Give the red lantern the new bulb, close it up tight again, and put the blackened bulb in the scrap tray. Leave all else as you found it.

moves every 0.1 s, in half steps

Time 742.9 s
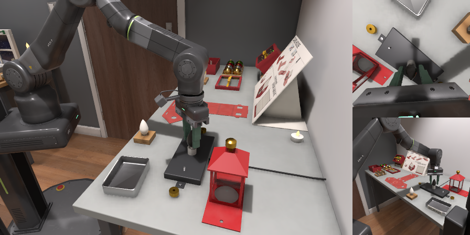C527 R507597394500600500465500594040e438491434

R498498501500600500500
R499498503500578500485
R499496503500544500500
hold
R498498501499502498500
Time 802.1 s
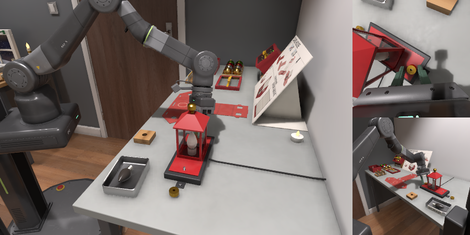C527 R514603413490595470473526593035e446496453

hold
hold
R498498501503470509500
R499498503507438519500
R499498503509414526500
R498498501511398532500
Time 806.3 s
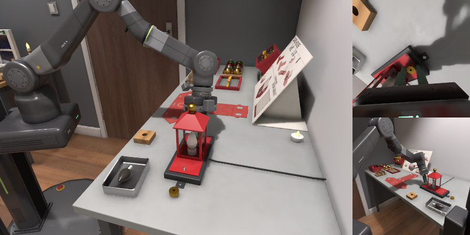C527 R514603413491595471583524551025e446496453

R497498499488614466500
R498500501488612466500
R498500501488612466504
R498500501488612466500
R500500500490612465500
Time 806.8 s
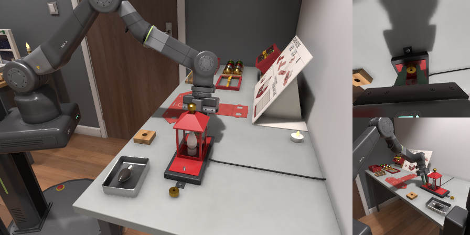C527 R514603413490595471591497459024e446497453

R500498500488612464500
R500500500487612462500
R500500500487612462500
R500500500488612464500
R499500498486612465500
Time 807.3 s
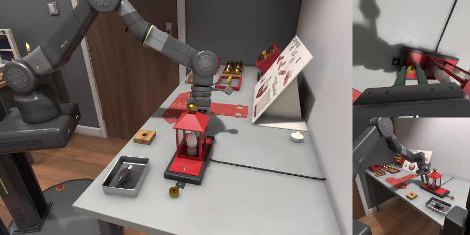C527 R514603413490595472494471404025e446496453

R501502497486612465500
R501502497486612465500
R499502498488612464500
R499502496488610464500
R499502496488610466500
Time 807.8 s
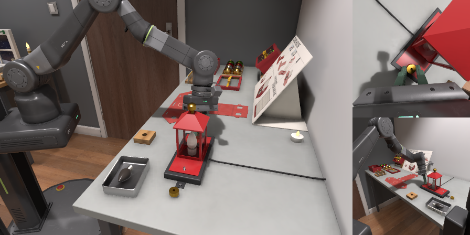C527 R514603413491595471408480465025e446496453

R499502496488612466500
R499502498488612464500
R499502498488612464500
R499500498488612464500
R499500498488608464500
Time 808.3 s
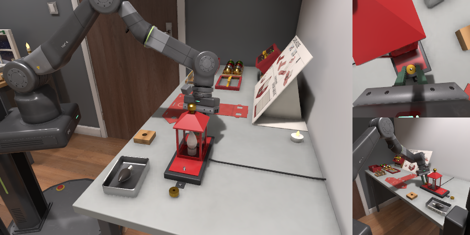C527 R514603413489595471418508556024e447497453

R497500499489594468500
R499500498491574474510
R499500498493542486500
R499502498496514495500
hold
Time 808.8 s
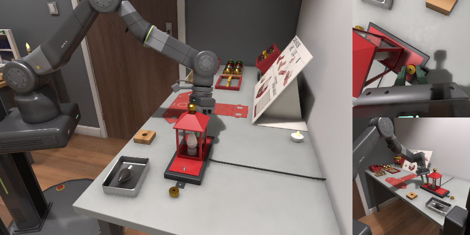C527 R514603413490595471473525593025e446496453

hold
hold
hold
hold
hold
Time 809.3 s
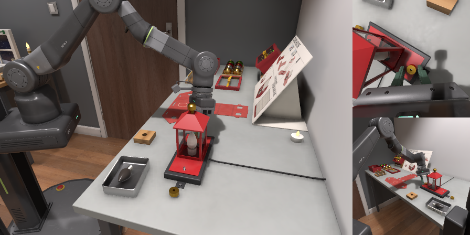C527 R514604413490595471473526593035e446497453

R496496501502478506500
R496496501505450515500
R498496501508422525500
R500498500509400531500
R498498501509392533500
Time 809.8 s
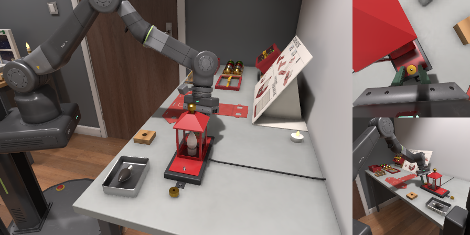C527 R514603413491595470418510557035e446496453

R497498503512390534500
R498498501512388534500
R498498501510388535500
R498498501510390535500
R498500501512390534500
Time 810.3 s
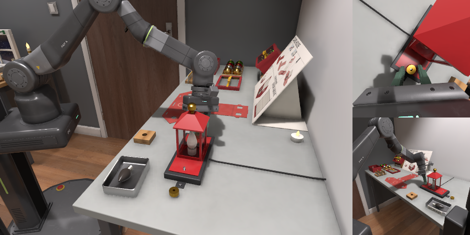C527 R514603413491595470412478457035e446496453

R498500501512390534500
R498498501510388535500
R498498501510388535500
R498498501512390534500
R498498501512390534500
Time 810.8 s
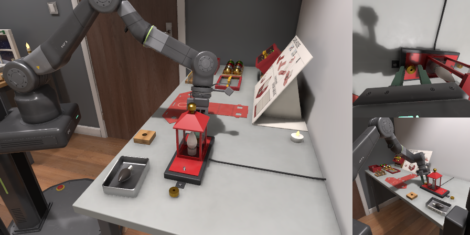C527 R514603413490595471502471404035e446496453

R498498501510388535500
R498498501510388535500
R499498503510388535500
R498498501512390534500
R498498501512390534500
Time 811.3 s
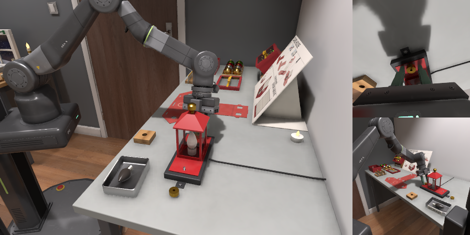C527 R514603413490595471590496456035e446496453

R498498501512388534500
R498498501509388533500
R498498501509390533500
R498498501511394532500
R498498501509412526500
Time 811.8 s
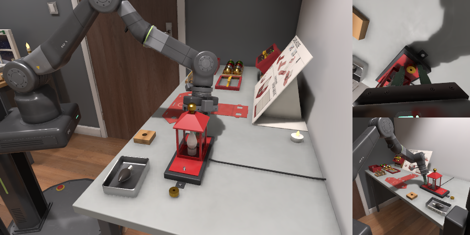C527 R514603413491595471581524553035e446496453

R498498501507436519485
R499498503504466511500
R498498501501488504500
hold
hold
hold
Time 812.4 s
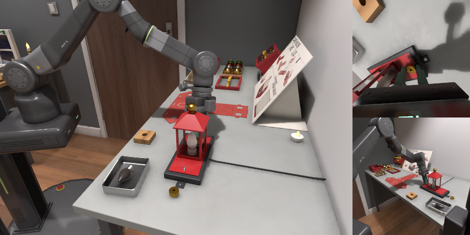C527 R514603413491595471565528571025e446496453

R496498499497506499493
R496498499497524492504
R496498499495548485500
R497498499492576477500
R497498499490600470500
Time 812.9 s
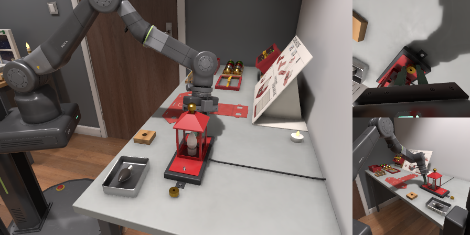C527 R514603413491595471592519534025e446496453

R497498499489610468500
R496500501489610468500
R498500501488610466500
R498500501488610466500
R498498501490608465500
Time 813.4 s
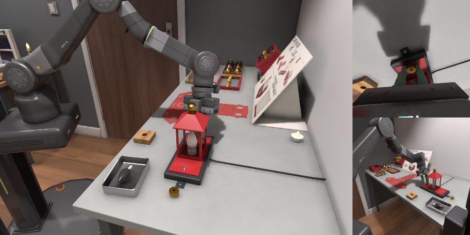C527 R514604413490595471577489437025e446497453

R498498501488608464490
R500500500488610464500
R500500500488610466500
R500502500488610466500
R499502498486610465500
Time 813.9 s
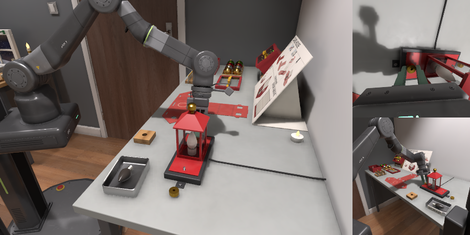C527 R514603413490595472480470407025e446496453

R499502498486610465500
R499502498486608467500
R499502498488608466500
R499502496488610466500
R497504497488612466500
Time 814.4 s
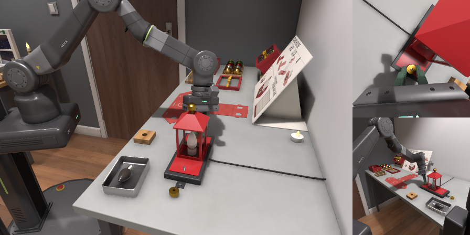C527 R514603413491595471405483475025e446496453

R497504499488612466500
R497504499488610466500
R497504499489608468500
R498504501491590474500
R498504501493564479500
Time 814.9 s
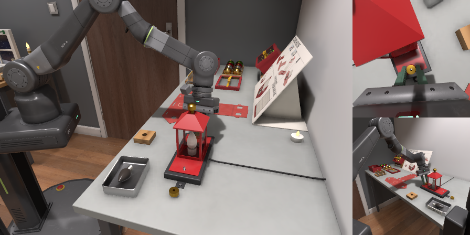C527 R514603413490595471418509557024e446497453

R498502501495536487500
R497502499
hold
hold
R497502499499500498511
hold
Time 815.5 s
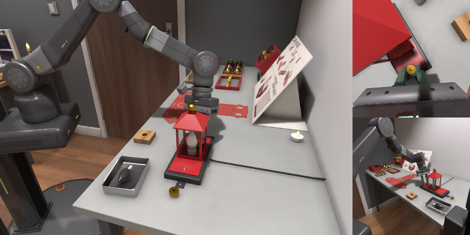C527 R514604413490595471429514569026e446496453

hold
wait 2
R498498501500500500500
hold
hold
R499496503502478506500
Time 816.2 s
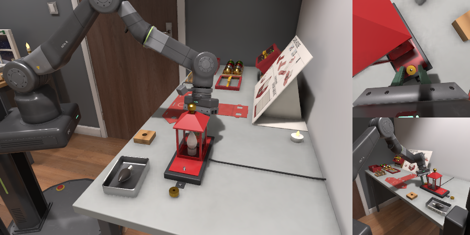C527 R514604413490595470429514569035e446497453

R499494503505454513500
R499496503508428523500
R498498501510408528500
R498498501509400531500
R498498501509402531500
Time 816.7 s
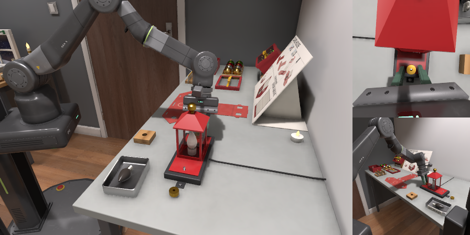C527 R514604413491595471401495516035e446496453

R498498501508418525500
R498498501506442517481
R498498501503468509500
hold
hold
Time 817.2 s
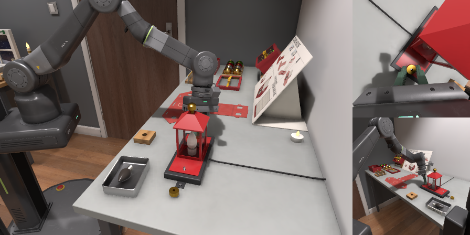C527 R514604413491595471410479461025e446496453

R498498501499504498500
R498498501498522494500
R498498501495546487500
R498500501492574477500
R498502501490594472500
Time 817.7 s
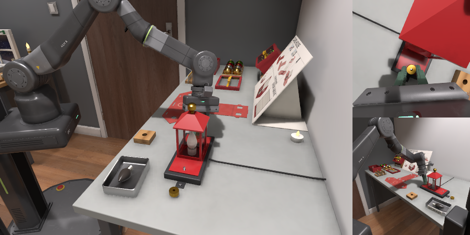C527 R514603413491595471401489492024e446496453

R498502501490602470490
R498502501490600472500
R498502501492582475500
R497502499493560481500
R497500499495534487500
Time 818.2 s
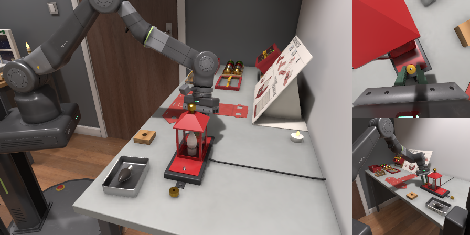C527 R514604413490595471422511561025e447497453

R497502499498514494500
hold
hold
R498502501499500498511
hold
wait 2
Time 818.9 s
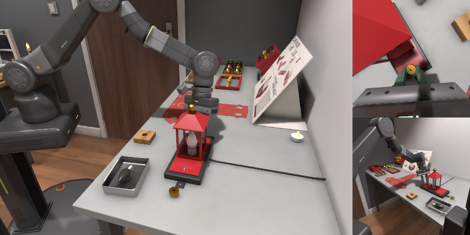C527 R514604413490595471429513569032e446497453

hold
hold
hold
hold
R500496500502480506500
R500494500505454513500
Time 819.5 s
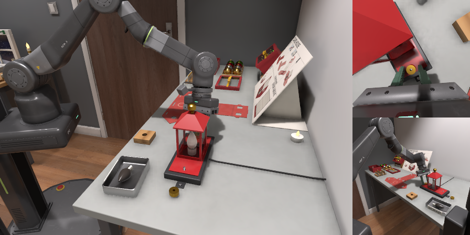C527 R514604413491595471425512565035e446496453

R498496501506428523500
R496498501508408529500
R498498501510400530500
R498498501510402530500
R498498501508418525500
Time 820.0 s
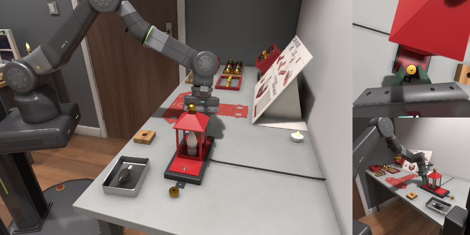C527 R514603413490595471402487488035e446496453

R498498501506440517481
R498498501501468510500
hold
R499498503500500500500
R498498501
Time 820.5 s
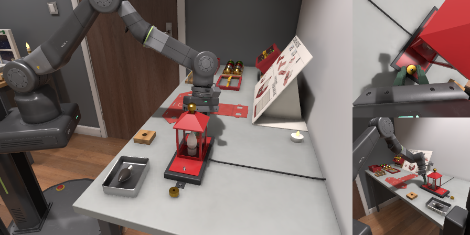C527 R514604413490595470410479461025e446496453

hold
R498498501499504498500
R498498501498522494500
R498498501495546487500
R498500501493574479500
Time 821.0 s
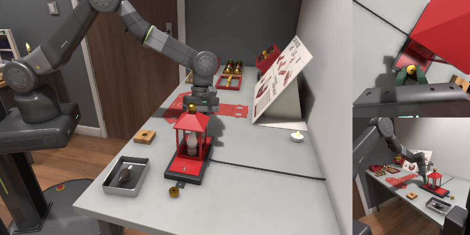C527 R514603413491595471404484477025e446496453

R498500501490592472500
R498502501490600470490
R498502501490600470500
R498502501492584475500
R498502501493560481500
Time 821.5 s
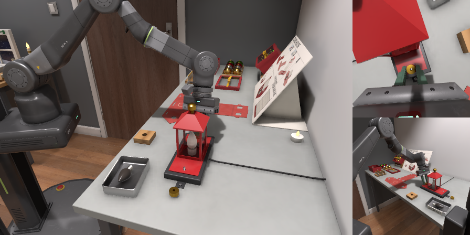C527 R514604413490595471419509558024e447497453

R498500501495534487500
R497500499
hold
R497500499499502498500
R497500499499502498511
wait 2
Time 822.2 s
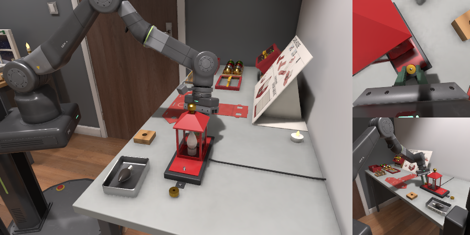C527 R514604413490595471429514569024e446496453

hold
hold
hold
hold
R499496503500496500500
R499490504501490504500
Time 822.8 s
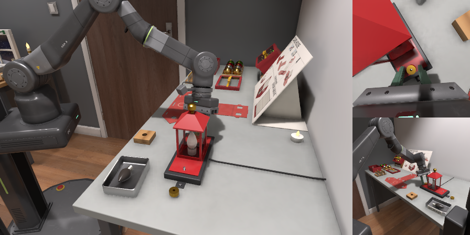C527 R514604413491595471429514569035e446496453

R499470509503470508503
R495452516502448512500
R476440523499432511500
R458438525498422505500
R439440525490418497500
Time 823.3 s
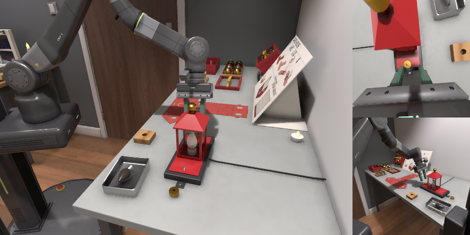C527 R510592417499595468403507525038e437484456

R427446521487418492500
R429458508487422494500
R439468489491428499500
R455484461497432503500
R465494440502436506500
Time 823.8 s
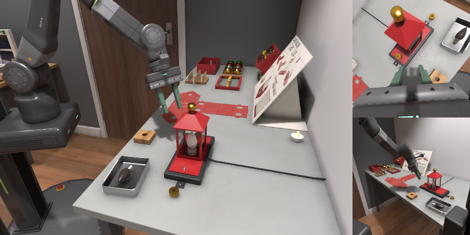C527 R493581416527591470412510454038e414466455

R470498432504440505500
R475496434503442501500
R476498436500442500500
R476498436499442498500
R475498434499442498500
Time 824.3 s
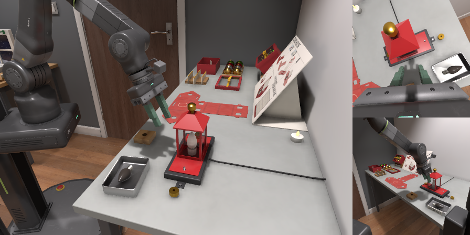C527 R487581398537592489449511415038e408464443

R475500433496438495500
R481504426494434496500
R495510417492426501500
R509518408487418506503
R519526401484412508500
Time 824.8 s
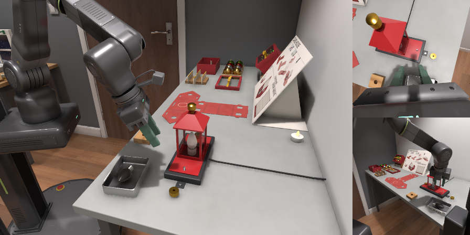C527 R484584376538592510512506401038e411472424

R525530400486412507500
R526536411489418506500
R525540430491434505500
R519542462494458502500
R513536487497478499500
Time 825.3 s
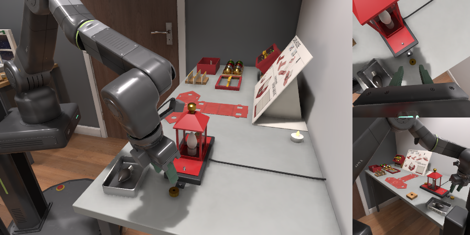C527 R491595355522595522570501429041e425494406

R506520498
R503508501
hold
hold
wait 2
R497498503
